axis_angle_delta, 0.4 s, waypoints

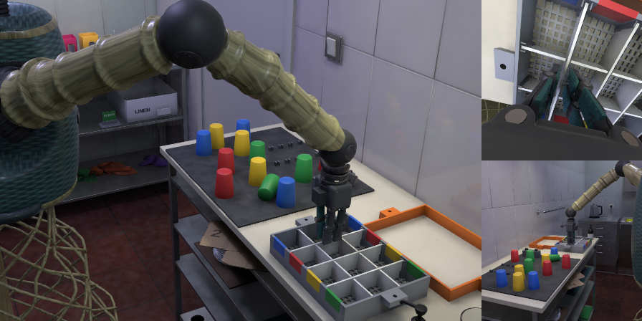R 761 -422 70, 0 0 -100, 20 -98 0, 16. Base. Camera 227 -1512 841, 25 87 -44, 96 -27 1

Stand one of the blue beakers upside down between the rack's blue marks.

position: -0.3 4.5 4.6; rotation: -0.03 0.00 -1.00 11.9
base: 0.0 0.0 0.0
